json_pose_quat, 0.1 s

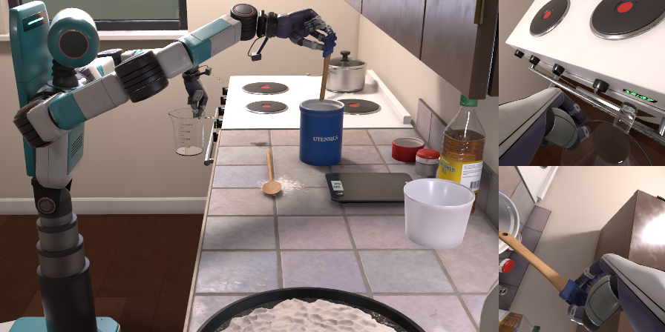R 800 -130 1253, 76 -57 -31, 64 73 23, 30, tips 14 20 122, 25 65 123, 6 64 123, -8 29 64, -17 31 57. L 403 437 893, -18 -38 -91, -39 -82 42, 0, tips 15 -42 121, 24 -54 121, 5 -54 122, -8 -28 65, -17 -31 57. Camera 619 -1641 1519, -1 93 -37, 100 1 -1
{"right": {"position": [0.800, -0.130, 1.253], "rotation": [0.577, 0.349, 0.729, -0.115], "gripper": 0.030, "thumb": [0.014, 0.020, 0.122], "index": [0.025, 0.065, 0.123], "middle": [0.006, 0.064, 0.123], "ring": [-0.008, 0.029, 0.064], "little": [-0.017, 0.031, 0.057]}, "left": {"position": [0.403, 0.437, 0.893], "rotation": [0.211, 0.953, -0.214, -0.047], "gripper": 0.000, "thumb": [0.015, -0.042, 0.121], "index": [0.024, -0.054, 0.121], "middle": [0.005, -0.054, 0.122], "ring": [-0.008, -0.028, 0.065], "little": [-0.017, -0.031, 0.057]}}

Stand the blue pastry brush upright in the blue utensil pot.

{"right": {"gripper": 0.015, "thumb": [0.018, 0.052, 0.111], "index": [0.021, 0.047, 0.118], "middle": [0.006, 0.050, 0.116], "ring": [-0.008, 0.029, 0.063]}, "left": {"position": [0.402, 0.437, 0.893], "rotation": [0.212, 0.953, -0.214, -0.047], "thumb": [0.019, -0.070, 0.105], "index": [0.021, -0.041, 0.116], "middle": [0.005, -0.044, 0.117], "ring": [-0.009, -0.029, 0.063], "little": [-0.017, -0.031, 0.056]}}
